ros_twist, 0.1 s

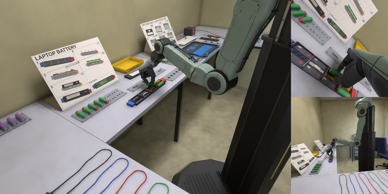R 335 -429 803, -19 -2 -98, 68 -72 -12, 5, tips 20 39 148, 22 71 150, 8 54 75, -13 51 67. Base. Camera 509 555 1334, -13 -84 -54, -99 16 -2

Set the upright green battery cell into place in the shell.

twist: {linear: {x: 0.001, y: -0.002, z: -0.028}, angular: {x: 0.00, y: 0.00, z: -0.14}}
gripper: {position: 0.000}
thumb: {thumb_x: 0.000, thumb_y: 0.000, thumb_z: 0.000}
index: {index_x: 0.000, index_y: 0.000, index_z: 0.000}
middle: {middle_x: 0.000, middle_y: 0.000, middle_z: 0.000}
ring: {ring_x: 0.000, ring_y: 0.000, ring_z: 0.000}
cmd_vel: {linear: {x: 0.000, y: 0.000}, angular: {z: 0.00}}
